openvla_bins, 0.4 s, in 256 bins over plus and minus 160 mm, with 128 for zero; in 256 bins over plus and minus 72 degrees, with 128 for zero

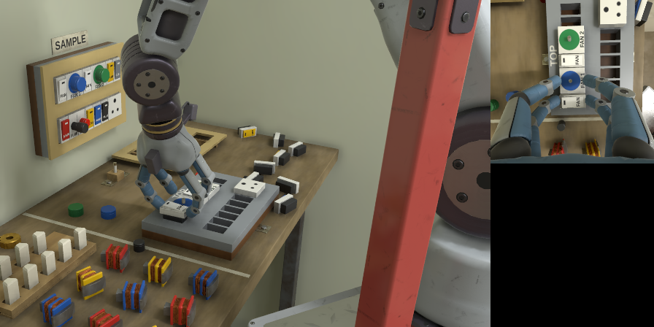R -108 57 917, 8 73 68, 93 19 -32, 32, tips 18 -24 146, 18 24 146, -18 27 147, -18 -28 147. Base. Camera 1265, 5 -91 -40

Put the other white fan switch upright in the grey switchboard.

128 132 130 128 128 128 65 128 128 128 128 128 128 128 126 128 128 130 128 128 128 128
